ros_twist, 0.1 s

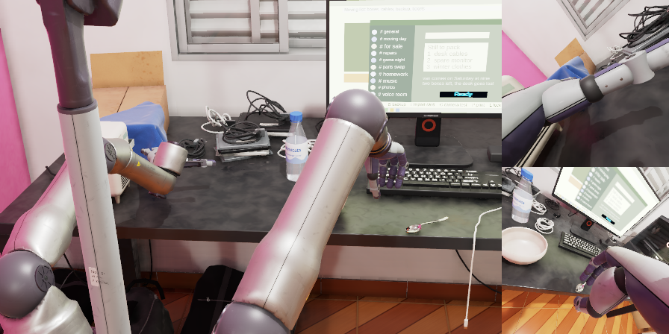R 684 -264 906, 7 -2 -100, 98 -19 7, 32, tips 17 27 137, 25 76 138, 5 76 138, -14 77 133. L 806 365 769, 29 24 -93, -70 -60 -38, 106, tips 135 -3 36, 34 -160 104, 5 -158 122, -22 -160 106. Camera -775 -554 1675, 83 35 -43, 36 -93 -5

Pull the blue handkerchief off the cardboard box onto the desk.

right_twist: {linear: {x: 0.000, y: 0.000, z: 0.000}, angular: {x: 0.00, y: 0.00, z: 0.00}}
right_gripper: {position: 0.032}
right_thumb: {thumb_x: 0.000, thumb_y: 0.000, thumb_z: 0.000}
right_index: {index_x: 0.000, index_y: 0.000, index_z: 0.000}
right_middle: {middle_x: 0.000, middle_y: 0.000, middle_z: 0.000}
right_ring: {ring_x: 0.000, ring_y: 0.000, ring_z: 0.000}
left_twist: {linear: {x: 0.033, y: 0.075, z: -0.051}, angular: {x: -0.04, y: 0.08, z: 0.15}}
left_gripper: {position: 0.106}
left_thumb: {thumb_x: 0.000, thumb_y: 0.000, thumb_z: 0.000}
left_index: {index_x: 0.000, index_y: 0.000, index_z: 0.000}
left_middle: {middle_x: 0.000, middle_y: 0.000, middle_z: 0.000}
left_ring: {ring_x: 0.000, ring_y: 0.000, ring_z: 0.000}
